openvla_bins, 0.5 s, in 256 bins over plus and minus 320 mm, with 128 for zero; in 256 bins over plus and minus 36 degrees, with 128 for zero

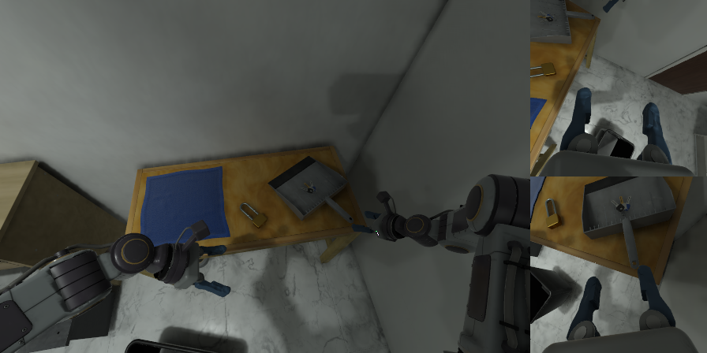R 307 141 694, -40 6 91, 76 -53 37, 52. L -91 193 462, 72 36 59, 21 69 -69, 72. Base. Camera 1429, 0 -54 -84

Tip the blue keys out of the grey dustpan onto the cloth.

125 123 145 126 133 130 184 128 128 128 128 128 128 255 128 128 128
